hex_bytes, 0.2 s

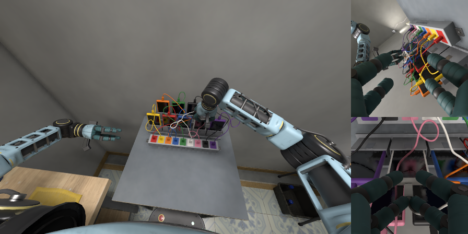R 136 436 390, 4 94 34, -99 0 11, 14, tips 18 -15 131, 19 15 131, -19 7 129, -19 -8 129. L -284 473 311, 98 21 -1, -16 78 60, 42, tips 19 29 131, 19 -29 131, -19 -30 131, -19 29 131. Base. Camera 623, 0 75 67, 100 0 0

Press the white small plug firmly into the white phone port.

8077FD8328028097FDDFC8008008008008008008008008008008008008027FC7FF8008008009DF800800800800800800800800800800800800800800800
